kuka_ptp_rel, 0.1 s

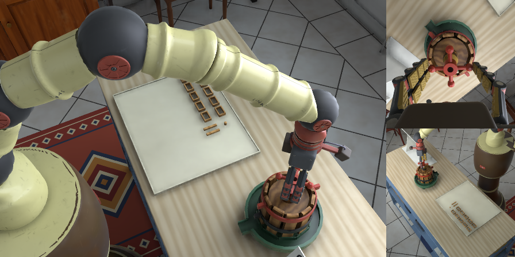R joints 33 33 24 70 -1 52 -154, 602 -387 252, 0 0 -100, 86 51 0, 94. Torso joints 385. Base. Camera 127 -645 1163, 34 48 -81, 78 -62 -5

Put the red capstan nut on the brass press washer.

PTP_REL {A1 0.00, A2 0.16, A3 0.09, A4 -0.03, A5 0.00, A6 -0.21, A7 0.00}
GRIP(83.1)
